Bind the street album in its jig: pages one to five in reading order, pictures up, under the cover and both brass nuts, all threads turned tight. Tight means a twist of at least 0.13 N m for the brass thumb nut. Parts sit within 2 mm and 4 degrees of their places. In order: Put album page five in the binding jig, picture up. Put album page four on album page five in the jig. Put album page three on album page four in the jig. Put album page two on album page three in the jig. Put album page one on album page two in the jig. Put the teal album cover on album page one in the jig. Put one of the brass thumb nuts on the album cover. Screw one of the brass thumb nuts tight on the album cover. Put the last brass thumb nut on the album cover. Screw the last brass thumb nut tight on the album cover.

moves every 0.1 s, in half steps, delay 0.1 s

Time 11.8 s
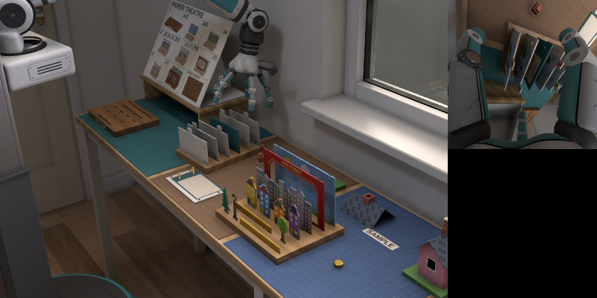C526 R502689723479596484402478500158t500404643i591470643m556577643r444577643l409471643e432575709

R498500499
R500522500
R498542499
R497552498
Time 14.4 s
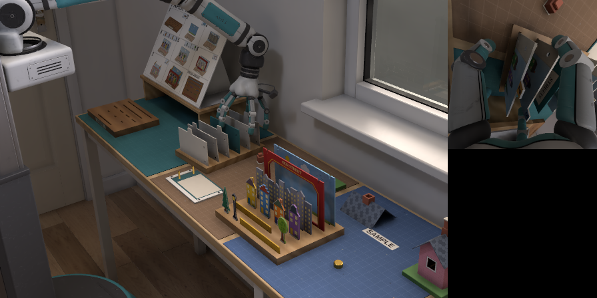C526 R502708723479597485402479500144t500420648i580472647m544561649r449568647l428477649e435589710

hold
R498490499t500497499i498503500m504506498r503499500l493498498
R498484499
R498486499t500497499i497504500r504499500l494498498
Rt500499499
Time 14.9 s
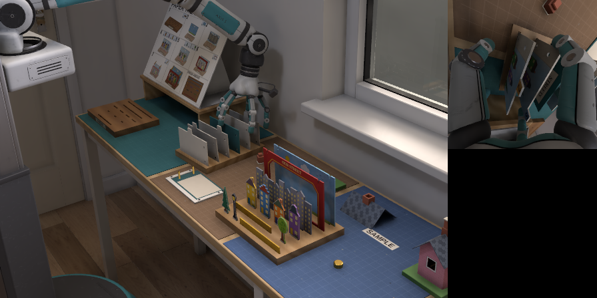C526 R502706723479597485402479500150t500418647i581473646m548566648r449569646l423475648e435587710

Rm501501499r505497501
Ri495503501r505496501
R497496501
R497482501i494504502r505495502
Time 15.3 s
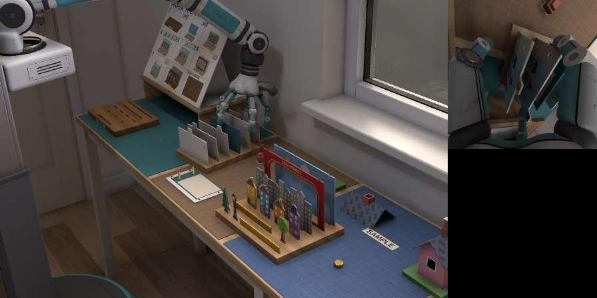C526 R502706723479597485402479500151t500418647i581473645m549567647r450569645l421475647e435587710

R498464499
R498436499i493504502
R498412499r506494502
R496402500i492504502
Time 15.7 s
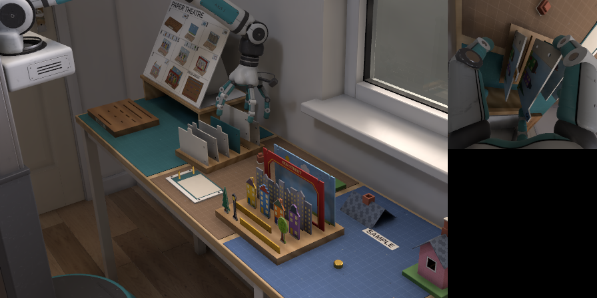C526 R502693723479597485402479500151t500418647i581474645m549567647r450569645l421475647e433577709

R496402500i492504503r507493503
R498402499
R498404496500504500500i491505503
R483414478499530502500r507493503
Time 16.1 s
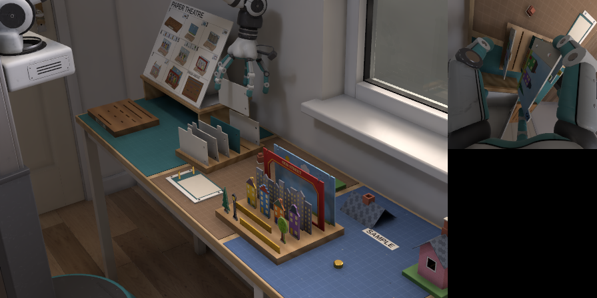C526 R502675723479597485402479500151t500418647i581473646m549567647r450568646l421475647e429567708

R469428455498556503500i490505503
R457454433498568503500r508492503
R447478422501570503500i489506503
R443492417501570503500r509492503
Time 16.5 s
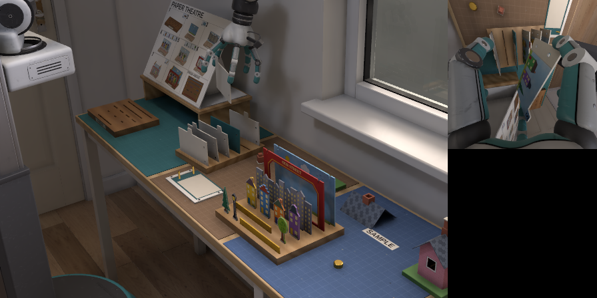C526 R493662710473596496414478546151t500418647i580473646m549567647r450568646l421475647e422550698

R442496416500570504500
R440498418500570504500i489506503r510491503
R440498418501570503500
R440498418501568503500i488507503
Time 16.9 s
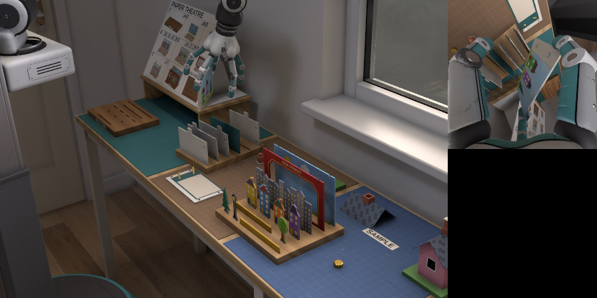C526 R481661692473596512451476584151t500418647i580473646m549567647r450568646l421475647e415540685

R442498416501568503500
R440498418501568503500i487507503r511490503
R439498417502568501500
R439498417502568501500i487508503
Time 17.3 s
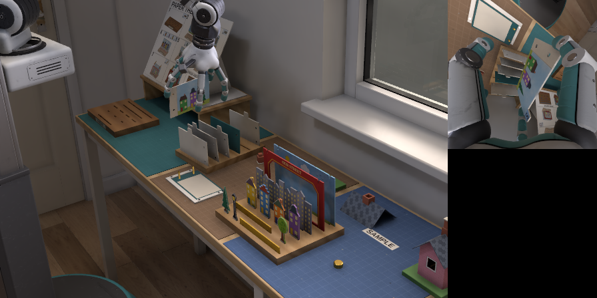C526 R470661676480595524494475597151t500418647i580473646m549567647r450568646l421475647e409535677

R440498418503570502500r512490503
R439498420503570502500i486508503
R439498420502568501500r512489503
R439502420502568501500
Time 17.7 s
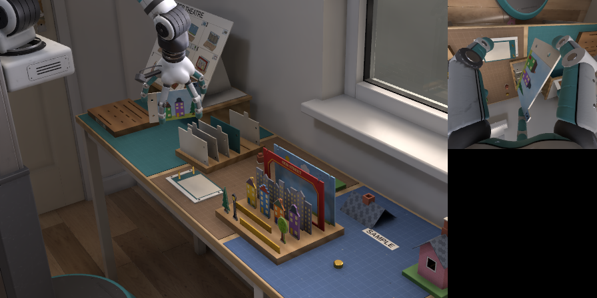C526 R457661658495594533545472585151t500418647i580473646m549567647r450568646l421475647e398529667

R440510422502568501500i485509503r513489503
R444528427502568501500
R450548436502568501500
R461568452501568498500
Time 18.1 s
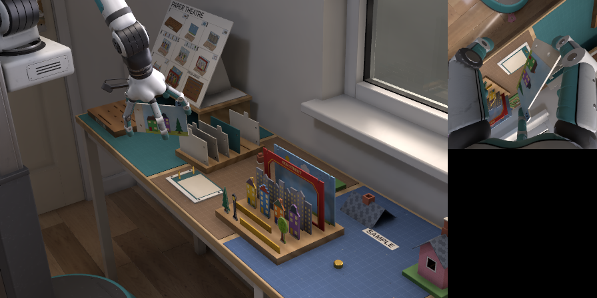C526 R444668640515593533585471544151t500417647i580474646m549567647r450568646l421475647e388526656

R474582467501568498500i485509503r514488503
R482582479500560500500i484509503
R489574488500552500500i484510503
R489574491498542499500r514488503
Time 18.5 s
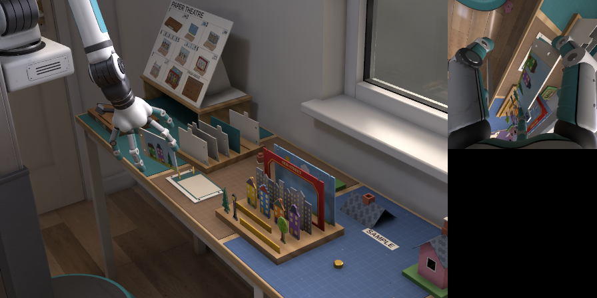C526 R440685634529593523595470500150t500417647i580474646m549567647r450568646l421475647e393534646

R486584489498522499500r515487503
R489590491i483510504
R498586496
R502580501
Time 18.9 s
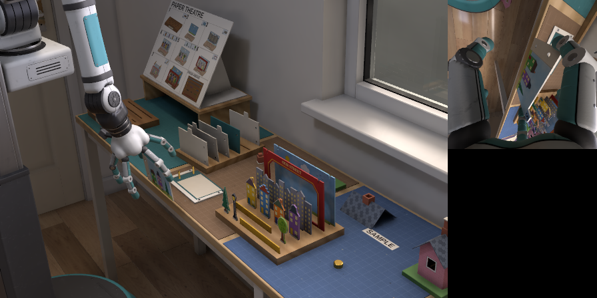C526 R438703632531593520595470491150t500417647i580473646m549567647r450568646l421475647e399544638

R506574506i482511504r516487504
R513560510
R524532518
R533508523501500498500i481511504
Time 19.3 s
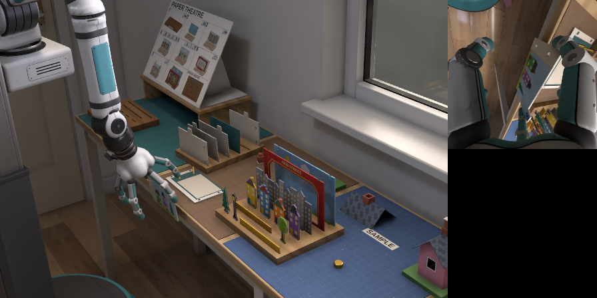C526 R440718633531593520595470491150t500417647i580474646m549567647r450568646l421475647e407558632

R535500524503500495500
R533504523506500490500i481512504r516486504
R528512520510500485500r517485504
R524516518513500480500
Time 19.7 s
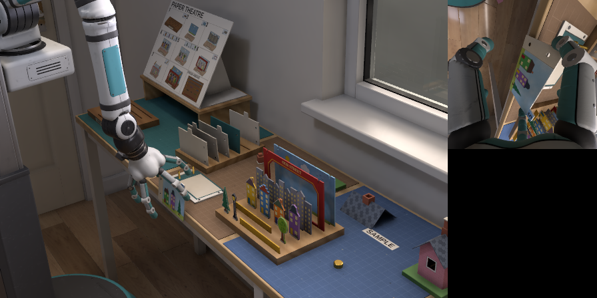C526 R449719638538589524593464490150t500417647i580474646m549567647r450568646l421475647e412563634

R521520515516500475500i481512504
R520524513518500471500
R518528513519500469500i480512503
R514526511516500475500r518484503
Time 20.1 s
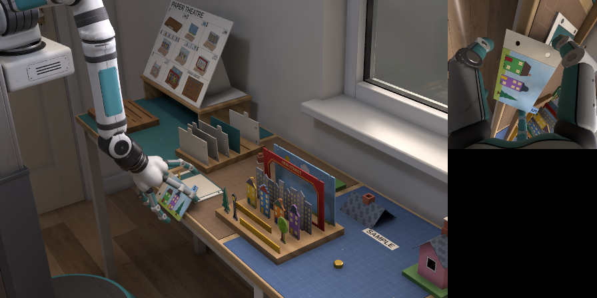C526 R454725642555576535584448484150t500417647i580474646m549567647r450568646l421475647e412576627

R507516507506500490500i479512503
R504500505493500507500
R504482505479500529500i479513504r518484504
R503472507473500542500
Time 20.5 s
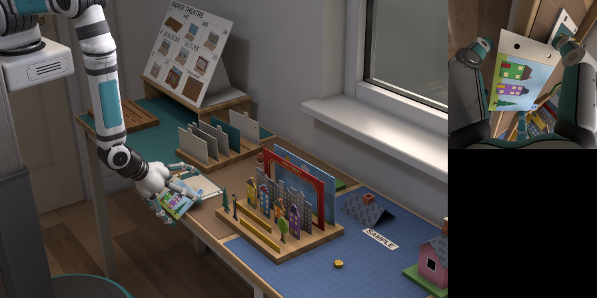C526 R456726642554577534584448484150t500417647i580474646m549567647r451568646l421475647e413578627

R505472508475500541500
R506476506479500534500i478513504r519483504
R504478505481500531500
R505480503483500523500
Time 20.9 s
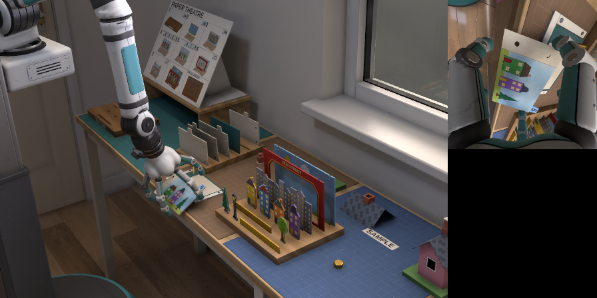C526 R456721643526595518596475492150t500417647i580474646m549567647r450568646l421475647e419562645

R507484504487500518500
R504488505492502514500i477513504r519482504
R504492505495502508500r520482504
R502492504495500508500i477514504
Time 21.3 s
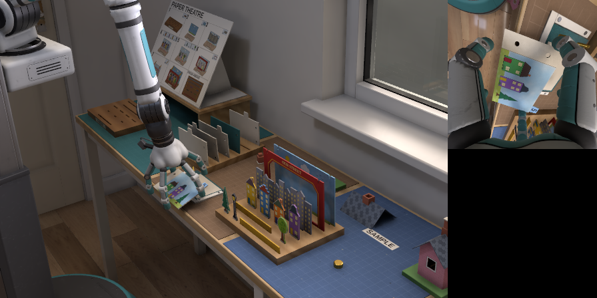C526 R458718644517598511598484493150t500417647i580474646m549567647r450568646l421475647e420560651

R501492503495500508500
R502492504496500507500i476514504
R502492504496500507500
R502492504495500508500r520481504
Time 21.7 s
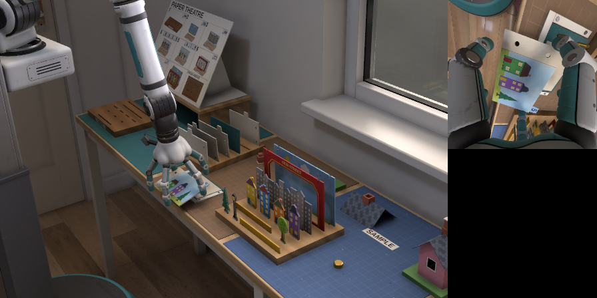C526 R458717644511599507599489494150t500417647i580474646m549567647r451568646l421475647e421559653

R503492507494500510500r521481504
R508492514494500510500
R512492522493500512500i475514504
R516492524490500513500
